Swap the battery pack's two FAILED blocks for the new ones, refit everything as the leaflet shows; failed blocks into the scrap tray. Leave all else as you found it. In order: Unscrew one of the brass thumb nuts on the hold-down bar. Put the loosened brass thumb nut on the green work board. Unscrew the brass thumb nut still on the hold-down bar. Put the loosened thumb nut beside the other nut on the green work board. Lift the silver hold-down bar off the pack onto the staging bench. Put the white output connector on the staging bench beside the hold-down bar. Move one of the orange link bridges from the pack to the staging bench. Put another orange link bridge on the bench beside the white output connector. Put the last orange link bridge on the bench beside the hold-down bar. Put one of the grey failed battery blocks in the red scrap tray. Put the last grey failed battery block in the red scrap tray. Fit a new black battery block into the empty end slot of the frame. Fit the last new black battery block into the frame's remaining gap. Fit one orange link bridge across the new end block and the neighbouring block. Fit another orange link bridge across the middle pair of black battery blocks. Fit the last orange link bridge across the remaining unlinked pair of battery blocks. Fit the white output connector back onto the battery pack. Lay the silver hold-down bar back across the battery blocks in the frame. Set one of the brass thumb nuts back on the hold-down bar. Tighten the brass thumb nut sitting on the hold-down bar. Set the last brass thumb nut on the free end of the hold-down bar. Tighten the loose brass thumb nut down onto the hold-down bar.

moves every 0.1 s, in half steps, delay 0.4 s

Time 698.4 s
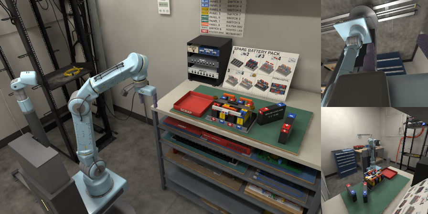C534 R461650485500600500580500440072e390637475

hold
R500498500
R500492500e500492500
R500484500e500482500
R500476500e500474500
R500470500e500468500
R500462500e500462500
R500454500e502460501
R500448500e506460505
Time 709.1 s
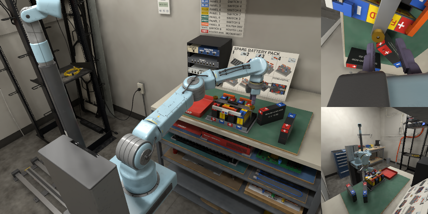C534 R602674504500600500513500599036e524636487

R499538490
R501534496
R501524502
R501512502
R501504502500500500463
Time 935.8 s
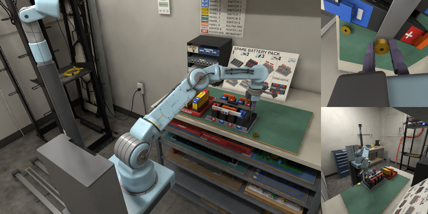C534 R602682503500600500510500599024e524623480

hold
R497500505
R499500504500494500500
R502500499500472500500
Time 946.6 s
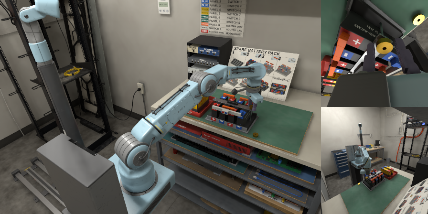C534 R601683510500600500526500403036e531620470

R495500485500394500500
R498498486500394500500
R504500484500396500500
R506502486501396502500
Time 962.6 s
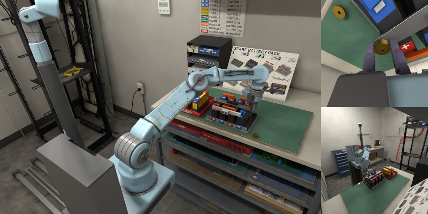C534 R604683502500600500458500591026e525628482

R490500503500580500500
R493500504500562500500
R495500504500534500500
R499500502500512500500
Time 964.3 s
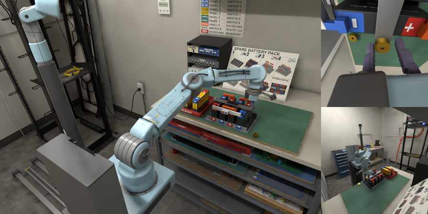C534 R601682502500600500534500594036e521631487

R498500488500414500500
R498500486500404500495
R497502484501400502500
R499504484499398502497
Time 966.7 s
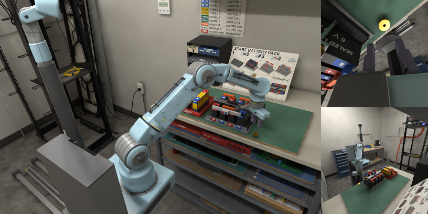C534 R599690486500600500534500406035e529607461

R500510500500494500500
hold
hold
hold
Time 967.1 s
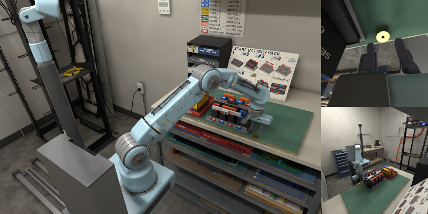C534 R599701483500600500580500440035e533610457

R497512497
R496526493
R500532494
R503528495
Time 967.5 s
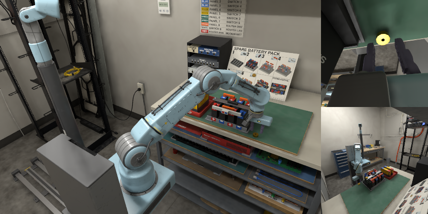C534 R599702483500600500581500442035e533610457

R502516499
R500506500
hold
R500500500500500500464
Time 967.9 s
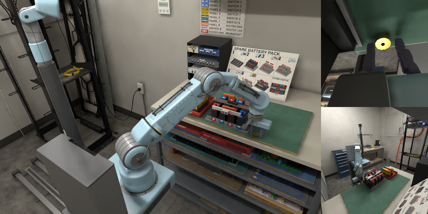C534 R598707482500600500581500442035e534612457

hold
hold
hold
hold
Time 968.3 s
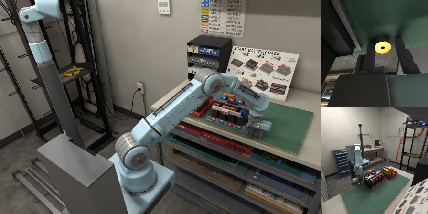C534 R598709482500600500581500442035e535613457

hold
hold
hold
R500484500
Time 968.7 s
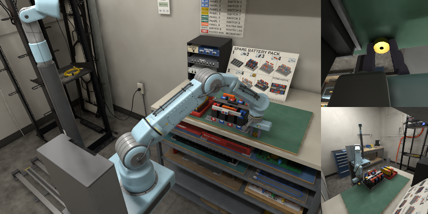C534 R598709482500600500581500442025e535613457

R500468500
R497448503500494500500
R495430510500486500500
R488410521500472500500
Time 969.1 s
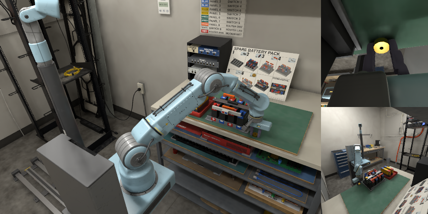C534 R598708482500600500581500442025e535613457

R482402529500462500500
R478408532500458500500
R480422529500458500500
R480446529499458502500
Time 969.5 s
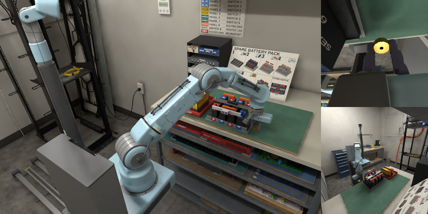C534 R598695483500600500585500448025e532608456

R478468532499456502500
R474486539500448500500
R471496542502440499500
R469500547500434500500
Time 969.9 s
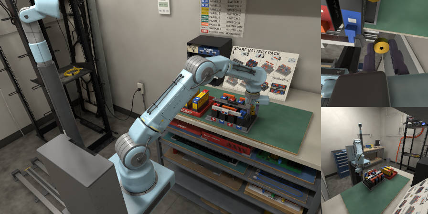C534 R593678489501600500596500473025e526598454

R465500550500432500500
R463500551500430500500
R465500550500428500500
R467502550500430500500
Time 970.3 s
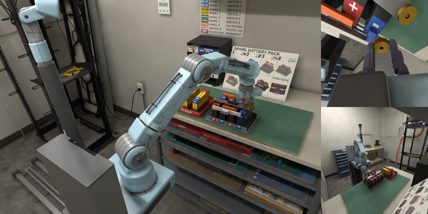C534 R587674498500600500598500519025e523597455

R466502552501430502500
R463500551501430502500
R465498550502430499500
R465498550502430499500
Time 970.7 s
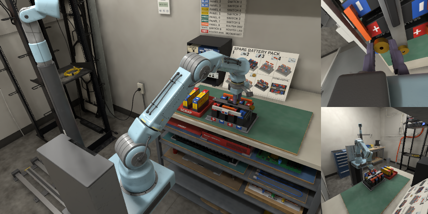C534 R579674509500600500575500567025e522597458

R467500550500430500500
R470502545500438500500
R473504540500446500500
R474506537500448500500
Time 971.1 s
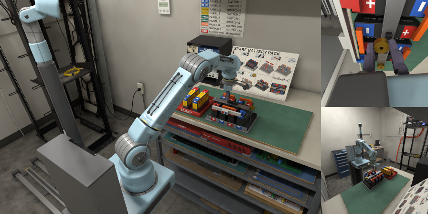C534 R571674520500600500530500595025e521598461

R477510534501452502500
R483510526501464502500
R490508516500478500500
R496504507500490500500
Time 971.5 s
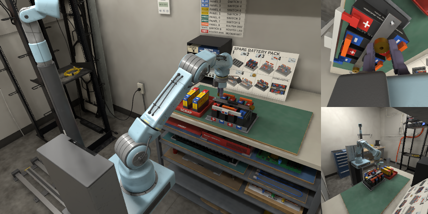C534 R565675530500600500484500599025e520600465

R499502502
hold
hold
R500508500
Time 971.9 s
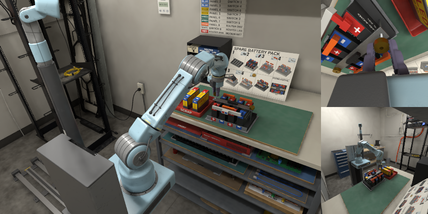C534 R561677535500600500461500592025e520603468

R502518499501500498500
R502520499
R500514500
R500508500
hold
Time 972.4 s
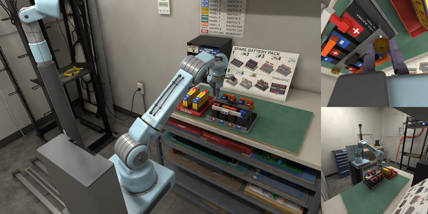C534 R561678535500600500461500592025e521604469

hold
hold
R500506500
R499512498500504500500
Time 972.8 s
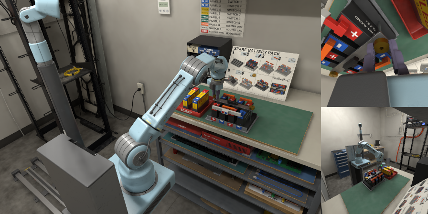C534 R561681535501600501461500592025e521604469

R498510499498526501500
R493504498498552501500
R491504499498578501500
R487504500499596502500
R488504502500604500500
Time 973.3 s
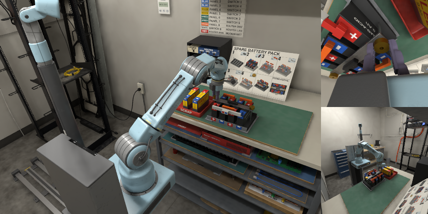C534 R561682535501600501464499593025e521605469

R489504504500606500500
R489504505501606502500
R490504509500608500500
R493504511500610500500
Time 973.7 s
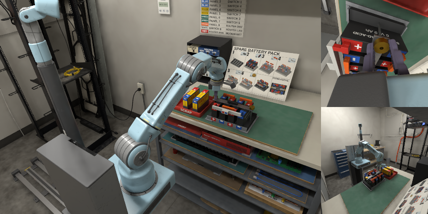C534 R559682535500600500525499597025e518603471

R495502512500610500500
R498502513500610500500
R500502513500612500500
R502502514500614500500
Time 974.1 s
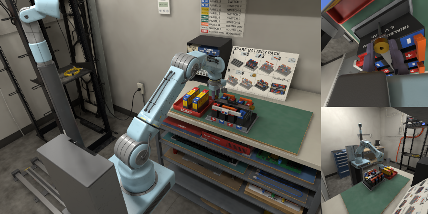C534 R557682536500600500587500550025e513601475

R506502513500616500500
R507502510500616500500
R509502508500614500500
R511502507500614500500
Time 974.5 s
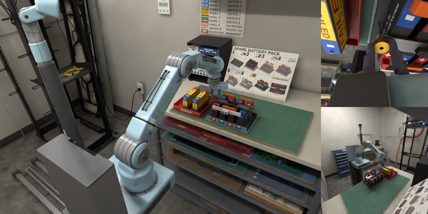C534 R557682539500600500595500469025e508603480

R511502503500614500500
R513502500500614500500
R512502498500616500500
R511502495499616498500
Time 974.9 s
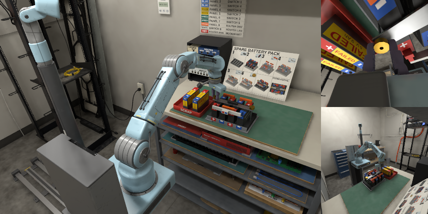C534 R559682541500600500537500407025e504606486

R510502493499614498500e480516525
R507502489500612500500e478516524
R505502488499614498500e479514521
R502502487499616498500e479512519
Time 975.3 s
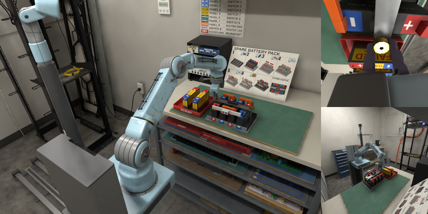C534 R562682541500600500453500412025e501609491

R500502487500614500500e477514520
R496502487500616500500
R494502487499614498500
R490502488499614498500
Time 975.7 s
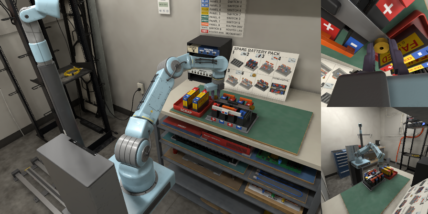C534 R563682539500600500403500478024e497613495

R489502491499616498500
R488502493500604500500
R488500495500584500500
R491500499498558501500
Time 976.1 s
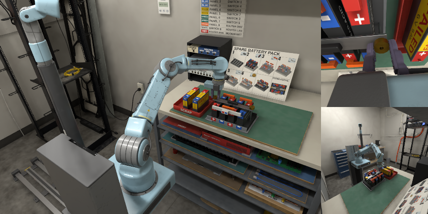C534 R563682536500600500420499560024e492616499

R494500500498526501500
hold
hold
R496500501500498500511
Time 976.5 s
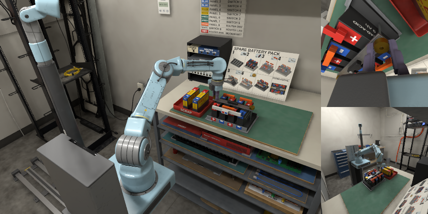C534 R561682535500600501478499598025e487620503

hold
hold
hold
R498502501498496501500
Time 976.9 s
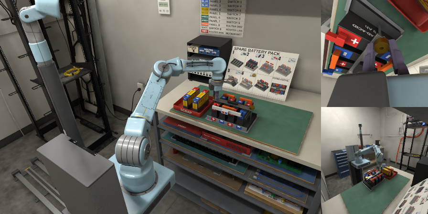C534 R561682535500600501485499599025e486621504

R504502499500474500500
R510500497500446500500
R512500498500416500500
R514500506500394500500
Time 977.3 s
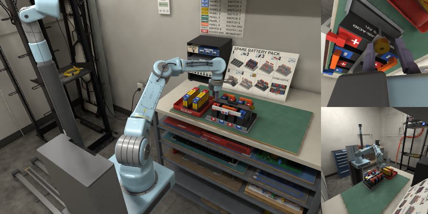C534 R561682535500600500485500599036e486621504

R512500511501384502500
R510500514499382502500
R507498515500382500500
R503500516500382500500
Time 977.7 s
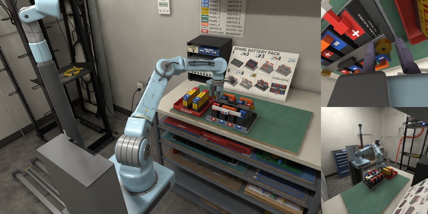C534 R563682535500600500441500581036e488618502

R499500517500382500500
R495500516500384500500
R490500514499382502500
R489500512498382501500
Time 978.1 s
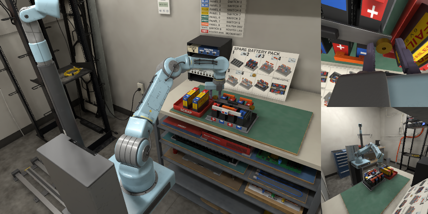C534 R564682537500600500400500505036e495614497

R488500510500384500500
R483500507501382502500
R484500501500382500500
R483500499500382500500
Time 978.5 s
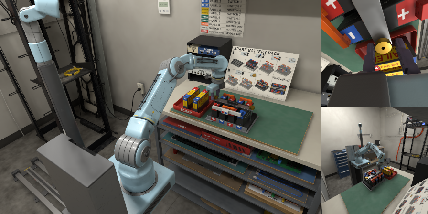C534 R563682541500600500433500425036e500612493

R484500495500384500500
R487500491500382500500
R488500489498384501500
R491498486500386500500
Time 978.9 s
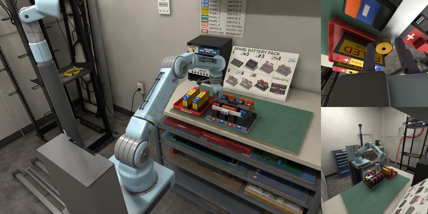C534 R560682542500600500516500401036e503608489

R493500485500388500500
R497500484500388500500
R502500485500390500500
R505502484500388500500
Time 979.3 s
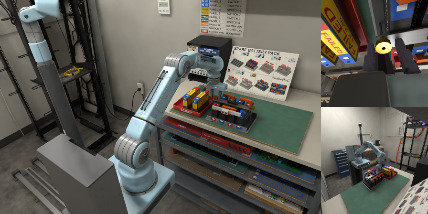C534 R557682540500600500586500449036e506604483

R506500486500390500500
R509500487501392502500
R512500490501394502500
R514500491500396500500
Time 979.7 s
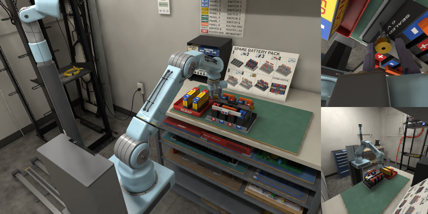C534 R556682537500600500595500532036e510601477

R513500496500400500500
R511500496500414500500
R510500499500436500500
R504500505500466500500
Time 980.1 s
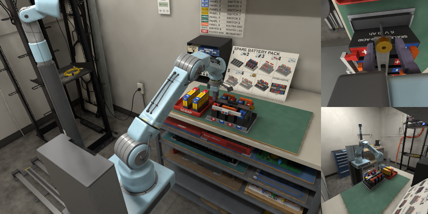C534 R559682534500600500542500591036e516601472

R500502506500488500464
R499502504
hold
hold
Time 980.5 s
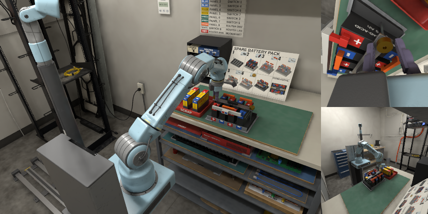C534 R561682534500600500486500599036e521604469

R501500498500502500500
hold
R499498498500508500500
R497498497500530500500
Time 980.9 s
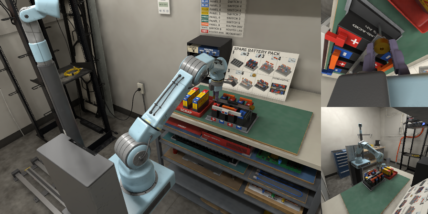C534 R561682535500600500484500599025e521604469

R495498497500558500500
R492500500500582500500
R490500501500596500500
R491500505500604500500
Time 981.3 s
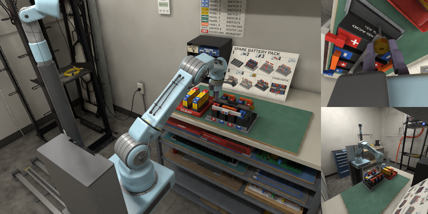C534 R561682535500600500489500599025e521604469

R492500507500606500500
R494500508500608500500
R495500510500610500500
R497500511500612500500e470504532
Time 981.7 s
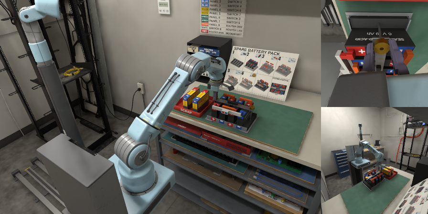C534 R559682535500600500550500587025e517603472

R500498513500614500500
R502498512500612500500
R505498511500612500500
R507498510500612500500
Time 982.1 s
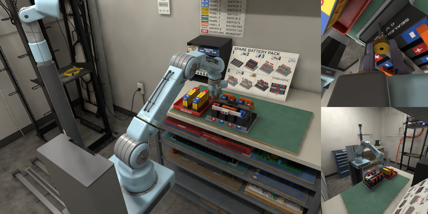C534 R557683537500600500597500523025e512602476

R511498509500616500500
R512498507500618500500
R514498504500618500500
R513498502500618500500
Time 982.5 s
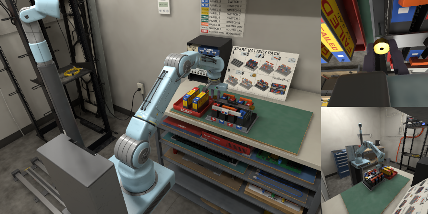C534 R558683540500600500581500442025e506604483

R514498498500618500500
R513498496500618500500
R512498492499618498500
R510498491500616500500
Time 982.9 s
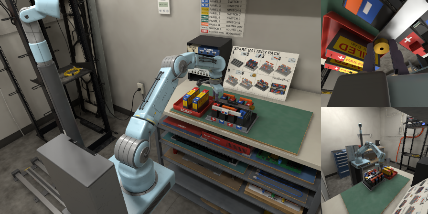C534 R560683541500600500506500400025e503607488

R507498488500618500500
R504498486500618500500
R502498487500618500500
R498498486498618501500
